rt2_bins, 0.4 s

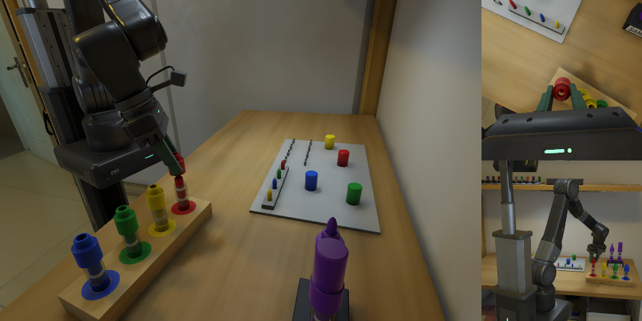R 546 -117 142, 24 25 -94, 73 -69 0, 32. Base. Camera 934 -409 370, -55 71 -44, 81 59 -5

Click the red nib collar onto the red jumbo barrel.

0 129 128 118 128 128 128 209 128 128 128
